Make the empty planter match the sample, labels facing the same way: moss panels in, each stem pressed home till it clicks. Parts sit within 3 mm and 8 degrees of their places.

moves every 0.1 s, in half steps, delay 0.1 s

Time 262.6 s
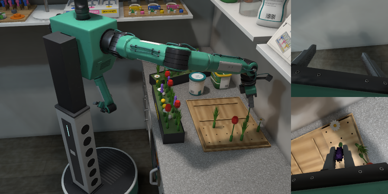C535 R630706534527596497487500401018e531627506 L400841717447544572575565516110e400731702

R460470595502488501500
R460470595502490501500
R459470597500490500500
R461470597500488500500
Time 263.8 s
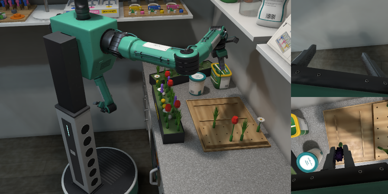C535 R606687599527596503512500401018e544638517 L400841717447544572575565516110e400731702

R459474597500488500500
R459476597500488500500
R458480596500490500500e546552586
R455488597500490500500e541544589
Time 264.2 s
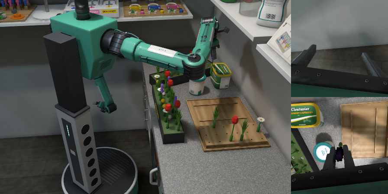C535 R598682620526596506521500402018e554651532 L400841717447544572575565516110e400731702

R453494599500488500500
R453504597500488500500
R451514596500488500500
R453524590501488498500
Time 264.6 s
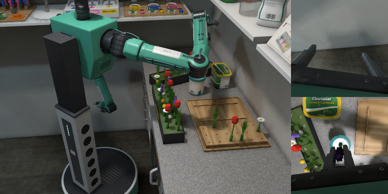C535 R589681642525596507529500404018e562661552 L400841717447544572575565515110e400731703

R452532588502488499500
R453540584502488501500
R454542587500488500500
R459534590500492500500
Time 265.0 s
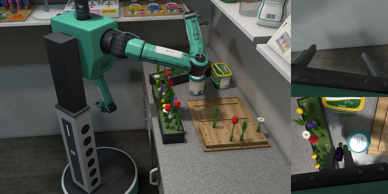C535 R580687659525596510536500407018e565668570 L400841717447544572575565516110e400731703

R464526596502494501500e496520593
R470518597e493512596
R475516593501500498500
R482530568
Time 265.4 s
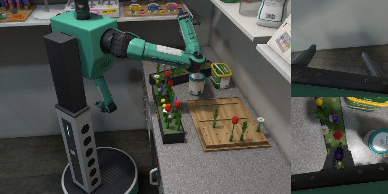C535 R572695683524596511542500409018e564673590 L400841717447544572575565515110e400731702

R489544538
R496540513
R498526501
hold
